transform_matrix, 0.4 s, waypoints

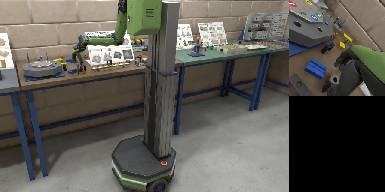R 371 -445 941, -10 -7 -99, 35 -94 3, 56, tips 14 11 125, 24 82 126, 6 82 125, -10 41 66. Base. Camera 772 1375 1472, -44 -80 -41, -88 47 3
matrix: 0.932 0.349 -0.099 0.371 0.343 -0.937 -0.070 -0.445 -0.117 0.032 -0.993 0.941; gripper: 0.056; thumb: 0.014 0.011 0.125; index: 0.024 0.082 0.126; middle: 0.006 0.082 0.125; ring: -0.010 0.041 0.066
base: 0.000 0.000 0.000

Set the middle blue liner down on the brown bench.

matrix: 0.906 0.414 -0.090 0.415 0.410 -0.910 -0.058 -0.456 -0.106 0.016 -0.994 0.929; middle: 0.007 0.082 0.125
base: 0.000 0.000 -0.001
